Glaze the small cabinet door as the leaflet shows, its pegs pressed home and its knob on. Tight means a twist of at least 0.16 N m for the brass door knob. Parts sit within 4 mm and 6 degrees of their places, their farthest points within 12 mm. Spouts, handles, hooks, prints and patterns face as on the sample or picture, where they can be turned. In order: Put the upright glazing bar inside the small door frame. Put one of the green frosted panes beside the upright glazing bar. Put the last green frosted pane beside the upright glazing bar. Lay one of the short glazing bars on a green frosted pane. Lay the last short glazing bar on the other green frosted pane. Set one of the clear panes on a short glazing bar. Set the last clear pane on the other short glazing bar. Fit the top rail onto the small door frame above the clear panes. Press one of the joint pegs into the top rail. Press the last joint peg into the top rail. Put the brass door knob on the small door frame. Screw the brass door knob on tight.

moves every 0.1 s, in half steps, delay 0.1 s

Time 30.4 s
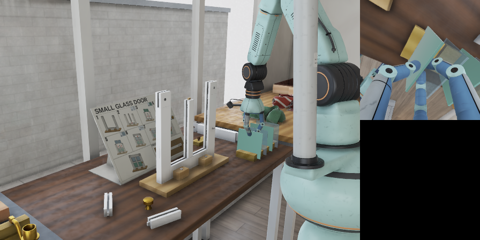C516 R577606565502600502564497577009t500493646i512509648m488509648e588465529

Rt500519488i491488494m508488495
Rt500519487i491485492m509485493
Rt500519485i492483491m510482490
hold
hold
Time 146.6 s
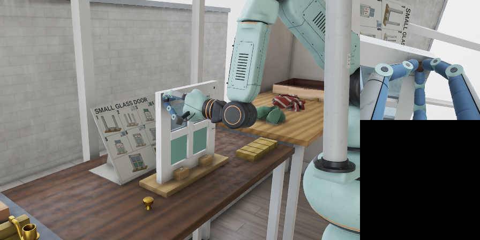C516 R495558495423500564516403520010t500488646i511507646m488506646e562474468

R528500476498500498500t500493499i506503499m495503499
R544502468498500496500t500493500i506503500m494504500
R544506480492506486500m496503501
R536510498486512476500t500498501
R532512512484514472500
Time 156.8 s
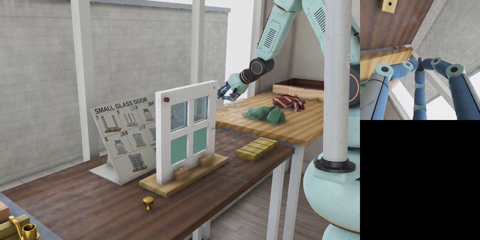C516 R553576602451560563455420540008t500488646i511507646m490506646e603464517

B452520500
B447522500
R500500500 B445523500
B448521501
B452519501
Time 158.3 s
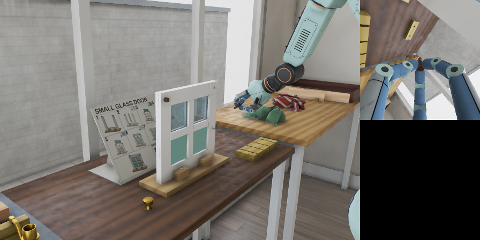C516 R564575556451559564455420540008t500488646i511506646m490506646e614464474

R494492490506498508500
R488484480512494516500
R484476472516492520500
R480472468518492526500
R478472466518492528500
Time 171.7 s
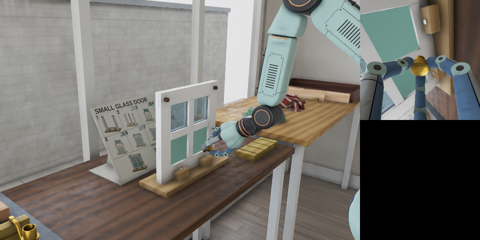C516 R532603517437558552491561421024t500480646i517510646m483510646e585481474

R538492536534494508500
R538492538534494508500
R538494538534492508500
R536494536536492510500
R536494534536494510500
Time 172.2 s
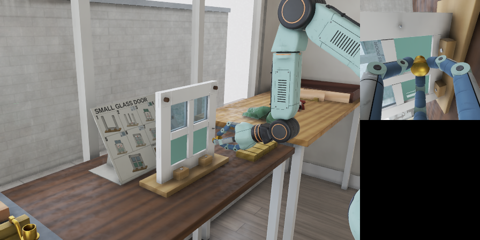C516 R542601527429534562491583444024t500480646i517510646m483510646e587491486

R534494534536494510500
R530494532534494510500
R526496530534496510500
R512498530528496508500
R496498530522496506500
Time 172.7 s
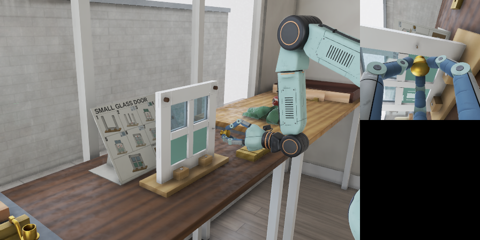C516 R550599536424507565486595473024t500480646i517511646m483510646e592506499

R482498526
R476500524
R484500514
R494500504
hold
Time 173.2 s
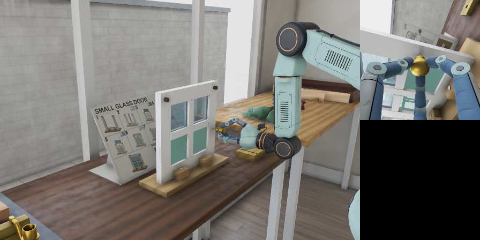C516 R546598542423501564484597479024t500480646i517511646m483510646e593511501

hold
R494498502
R490498506
R490498506
R492498506
R492500506
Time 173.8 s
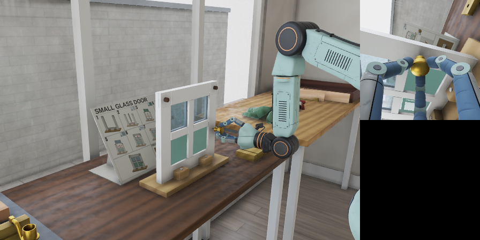C516 R544598543423501564484597479024t500480646i517511646m483510646e592510501

R494500506
R496500504
hold
hold
hold
R498500502498500504500
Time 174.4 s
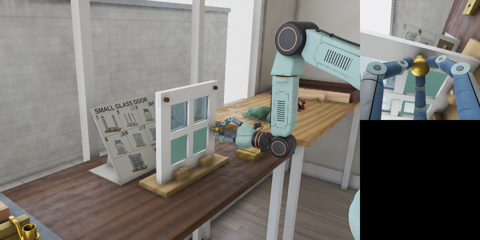C516 R543598544423501564484597479024t500480646i517511646m483510646e592510500

R496500504494500508500
R494500506484500514500
R494500506472500522500
R496500502450500540500
R496500502427500559500
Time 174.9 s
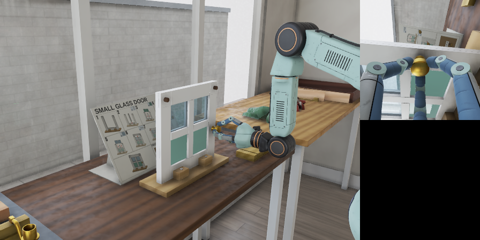C516 R542598545423500564466584458024t500480646i517510646m484510646e591511500

R496500502419500567500
R496500502417500567500
R496500502417500567500
R496500502415500569500
R496502502413500569500
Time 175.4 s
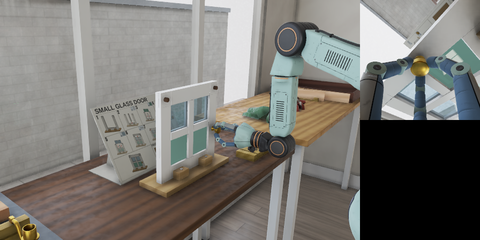C516 R542598545423500564436511424024t500480646i517510646m483510646e591511500

R496502502413500569500
R496502502417500569500
R496502502417500569500
R496502502415500567500
R496502502415498569500
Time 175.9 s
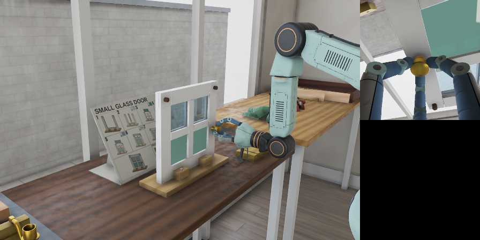C516 R542598545424500564466415460024t500480646i517510646m483510646e591511500

R496502502415498569500
R496502502415500567500
R496500502417500567500
R496502502417500567500
R496502502417500567500
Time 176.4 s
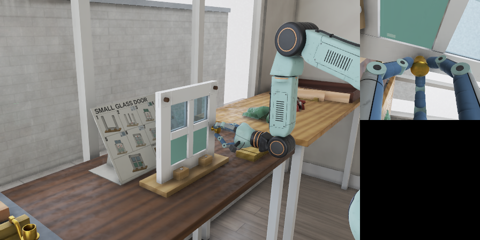C516 R542598545423500564529411534024t500480646i517510646m483510646e591511500

R496500500415500569500
R496500500415498569500
R496500502417498569500
R496500502417500569500
R496500500415500569500
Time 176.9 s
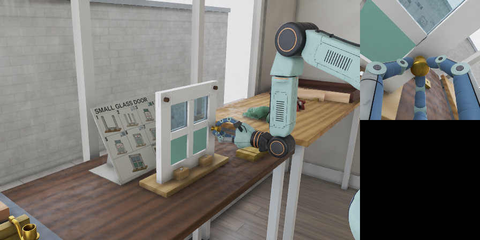C516 R542598545423500564563480575024t500480646i517510646m483510646e591511500

R496500500415500569500
R496500502417500567500
R496500502415500569500
R496500502417500569500
R496500502417500569500
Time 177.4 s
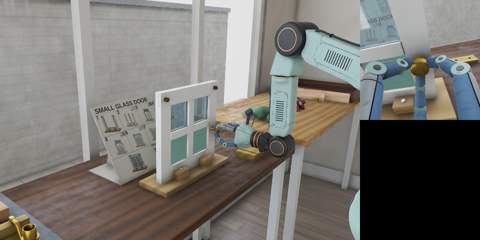C516 R542598545424500564539580545024t500480646i517510646m484510646e591511500

R496500502423498563500
R496500502452498540500
R496500502482500514500
hold
hold
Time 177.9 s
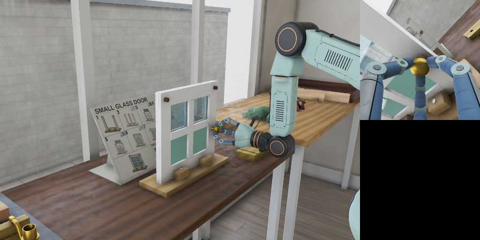C516 R542598545423501564511599512024t500480646i517510646m484510646e591511500

R498500500508500494500t500515493i479489488m520487488
R498500500520500484500t500505498i492496497m507495497
R498500500544500464500t500499500i501500500m499501500
R498500500568500445500t500497500i503501500m498502500
R498500500579500437500t500495500i504502500m497503500
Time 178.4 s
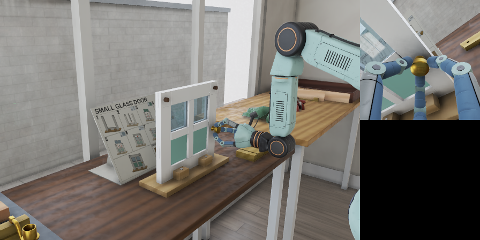C516 R542598545423501564529589534027t500478646i519511647m482511647e591511500

R498500500581500435500t500494500i505502500m495503500
R500500500579500435500t500497501m495503500
R502500500581500433500m497501500
R502500500581500435500
R500500500579500435500
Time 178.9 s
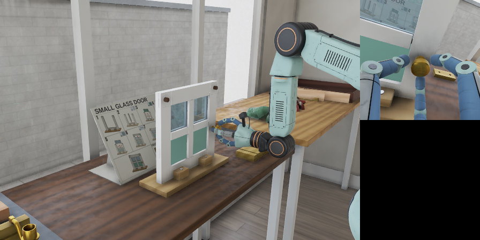C516 R542598545423500564564512576039t500473647i524514647m476514647e591511500

R500500500579500435500
R500500498581500433500
R500500500581500435500
R500500500579498435500
R500500500579500435500
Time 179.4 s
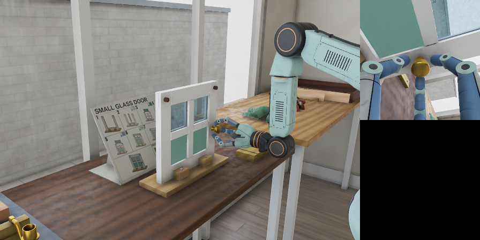C516 R542598545423500564543425551039t500473647i524514647m476514647e591511500

R500500500581500435500
R500500500581500435500
R500500500581500433500
R500500500579500435500
R500500500581500435500
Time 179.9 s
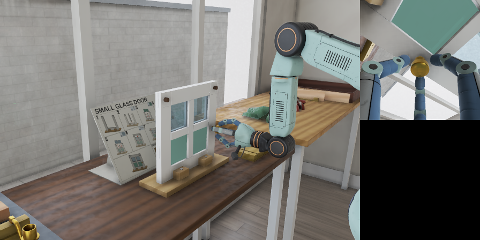C516 R542598545423500564484403481039t500473647i524514647m476514647e591511500

R500500500581500435500
R500500500579500435500
R500500500579500435500
R500500500579500437500
R500500500581500435500
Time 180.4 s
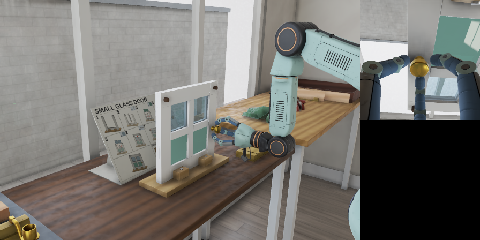C516 R542598545423501564440466428039t500473647i524514647m476514647e591511500

R500500500581500435500
R500500500581500435500
R500500500581500435500
R500500500581500435500
R500500500581500435500
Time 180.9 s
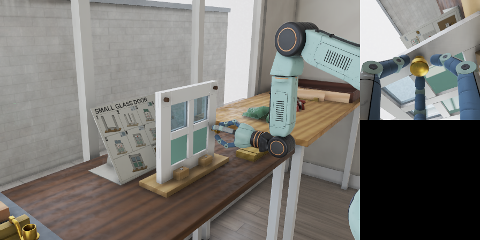C516 R542598545423501564449559437039t500473647i524514647m476514647e591511500

R500500500581500435500
R500500500575500441500
R500500500546500462500
R500500500518500486500
hold
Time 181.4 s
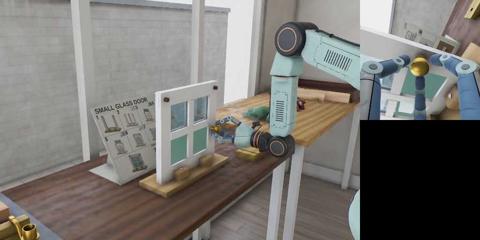C516 R542598545423500564489598486039t500473647i524514647m476514647e591511500

hold
R500500500496500502500t500506500i495498500m504497500
R500500500492500506500
R500500500484500514500t500506500i495497500m504497500
R500500500472500524500t500501500i495497500m504498500
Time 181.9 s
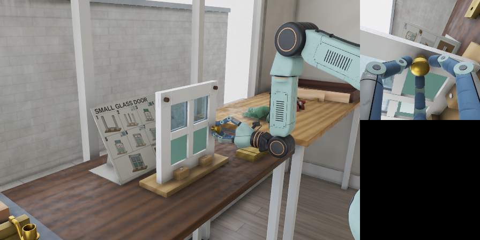C516 R542598545423500564484597480030t500478647i520512647m480511647e591511500

R500500500448500542500i499499500m504498500
R500502500425500559500m505498500
R500500500419500567500t500507498i493497497m505497498
R500500502415500569500t500515494i483491492m514491492
R500500502415500567500t500522489i475486485m522485485
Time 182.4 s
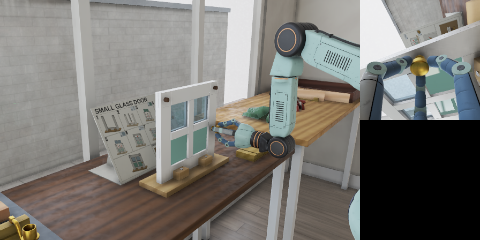C516 R542598545423500564443545431026t500478647i518511647m483511647e591511500

R500500500413500569500t500523488i474484483m524483483
R500502500417500567500
R500502500415500569500m524483483
R500502500415500567500
R500502500413500569500i476484484
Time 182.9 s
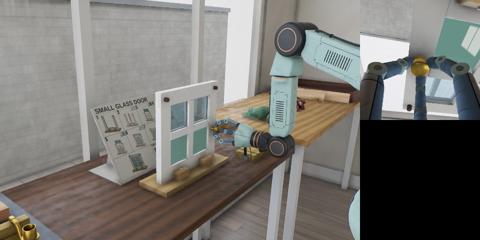C516 R542598545423500564445447435024t500479647i517511646m483511646e591511500

R500502500415500569500
R500502500415500569500
R500502498417500567500
R500502498415500569500
R498502498415498569500m524482483
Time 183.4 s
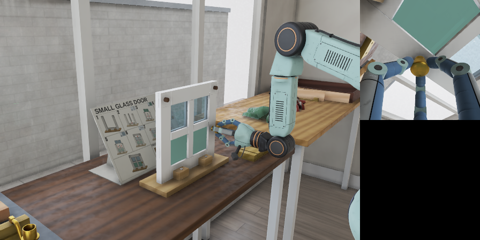C516 R542598545424500565501400502024t500480647i517511646m484511646e591511500

R498502498415498569500
R500502498413500571500
R498502498415500567500
R498502498417500567500
R498502498415500571500i476483484m523481482
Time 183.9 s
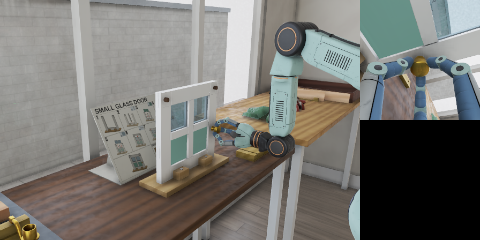C516 R542598546424501564556450566024t500480646i517511646m484511646e591511500

R498500498415498569500
R498500498415498569500
R498500498415500569500
R498500498415500569500
R498500498415500569500
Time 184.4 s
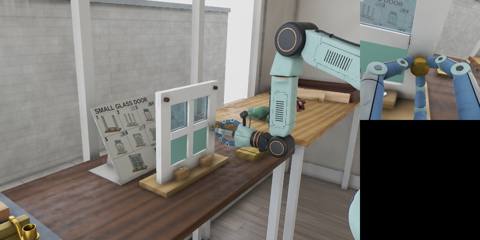C516 R542598546423500564559539570024t500479647i517510646m484511646e591511500

R498500498415500569500
R498500498415500569500
R498500498421500565500
R500500498452500542500
R500500498484500514500
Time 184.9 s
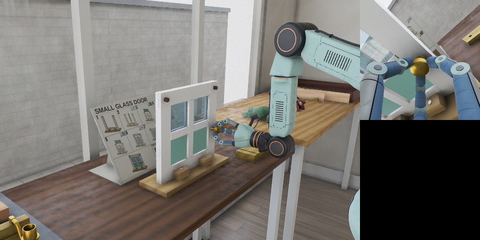C516 R542598545423500564511599513024t500479647i517510646m484510646e591511500

Ri477483484m522480483
Rt500520490i479485487m519482486
Rt500516493i484488491m516487490
R500498500506500494500t500506498i494496497m506495497
R500498500518500484500t500499500i501501500m499501500
R500500500544500464500t500497500i503501500m498502500
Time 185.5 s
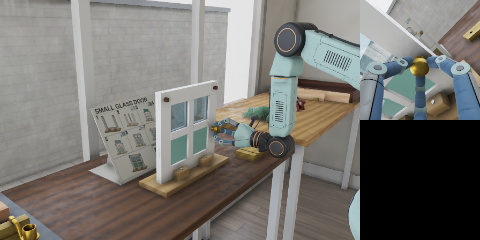C516 R542598545424500564514598516026t500478647i518511647m483511646e591511500

R498500500568498445500t500495500i504501500m496502500
R498500500577500437500t500494500i505502500m494503500
R500500500581500435500t500497500i505502500m495502500
R502500500579500435500i503501500m497501500
R502500500581500433500i501500500
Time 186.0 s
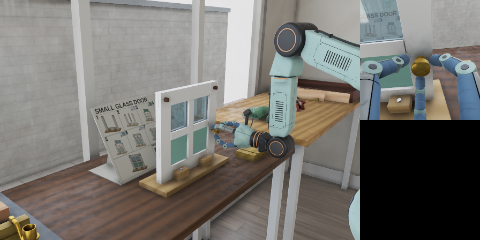C516 R542598545423500564556549567039t500472647i524514647m477514646e591511500

R500500500579500435500
R500500500579500437500i499500500
R500500500579500437500
R500500500581500435500
R500500500579500435500
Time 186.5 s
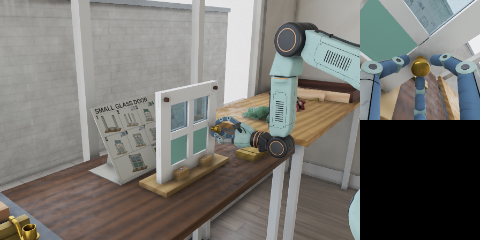C516 R542598545423500564554447565039t500472647i524514647m476514646e591511500

R500500500579500435500
R500500500579500435500
R500500500579500437500
R500500500579500435500
R500500500579500435500
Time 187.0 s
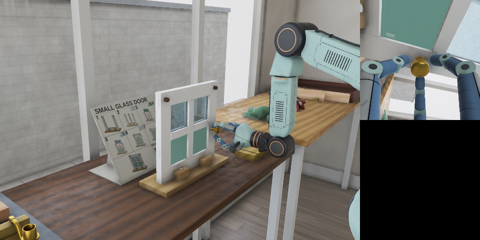C516 R542598545423500564508401510039t500472647i524514647m476514646e591511500

R500500500579500437500
R500500500579500435500
R500500500579500435500
R500500500581500435500
R500500500581500435500
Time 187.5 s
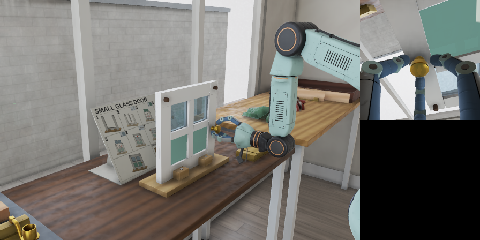C516 R542598545423501564452433443039t500472647i524514647m476514646e591511500

R500500500579500437500
R500500500579500437500
R500500500581500435500
R500500500581500435500
R500500500581502435500
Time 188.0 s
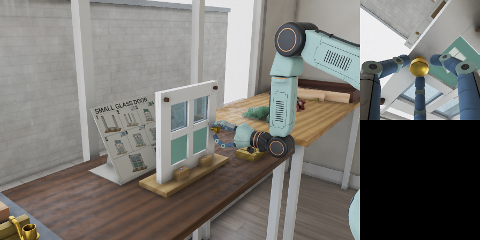C516 R542598545423500564438524425039t500472647i524514647m476514646e591511500

R500500500581502435500
R500500500579500435500
R500500500579500435500
R500500500575500439500
R500500500546500462500
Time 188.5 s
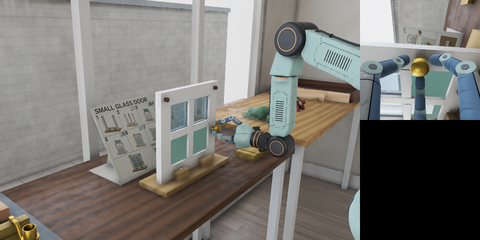C516 R542598545423500564477593472039t500472647i524514647m476514646e591511500

R500500500516500486500
hold
hold
R500500500498500504500t500506500i495497500m504497500
R500500500492500508500
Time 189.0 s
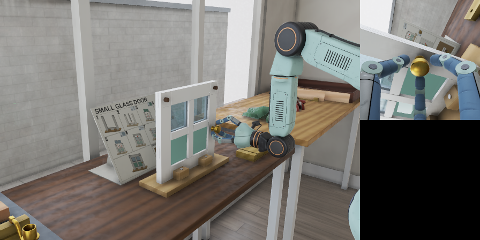C516 R542598545423500564488598485037t500474647i523513647m477513647e591511500

R500500500484500514500t500506500i495497500m504498500
R500500500472500522500i495497500m504498500
R500500500450500542500t500501499i499500499m504498500
R500500500427500559500i500500499m504497500
R498500500417500567500t500507497i492496496m506496497
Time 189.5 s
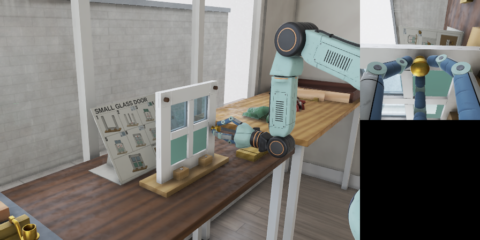C516 R542598545423500564459577451028t500477647i520511647m482511647e591511500

R500500500415500569500t500516494i482490491m515491491
R500500500415500569500t500523490i474485485m523485485
R500502500415500569500t500523488i473485483m524484483
R500502500415500569500
R500500500413500571500i475484484
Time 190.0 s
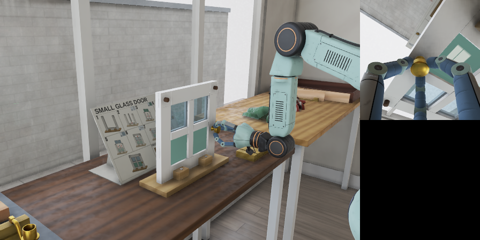C516 R542598546424500564436496424024t500480646i517510646m483511646e591511500

R500500498415498569500t500522489m525484483
R500500498417498569500
R500500500415500569500
R500500500415500567500
R500500498415500569500
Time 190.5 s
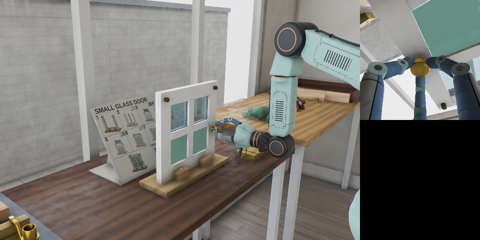C516 R542598546423500564469412464024t500480646i517510646m483511646e591511500

R500502498415500569500
R500502498415500571500
R500500498415500569500
R500500498417500567500
R500500498415500571500i476482484
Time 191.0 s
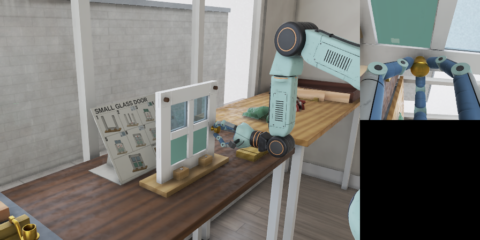C516 R542598546423501564532414539024t500480646i517511646m483511646e591511500

R500502498415500571500
R500500498415500569500
R500500498415500569500
R500500498415500569500
R500500498415500569500
